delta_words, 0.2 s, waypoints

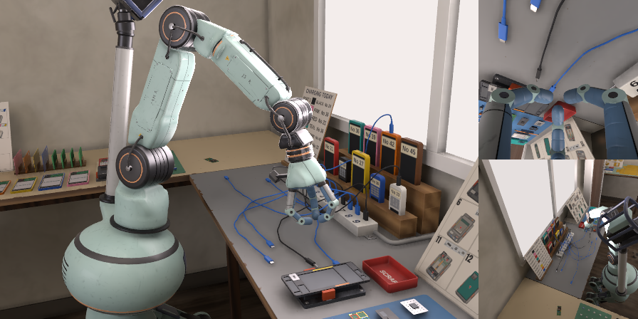R 158 430 918, 20 97 -16, 93 -14 34, 18, tips 0 -17 133, 15 9 132, -15 8 133. Base. Camera 515, -1 29 96, 100 4 0

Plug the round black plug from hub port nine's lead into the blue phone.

R left 11 down 11 near 10 cw 9 tipleft 1 open 1t500500500i499500500m500500500
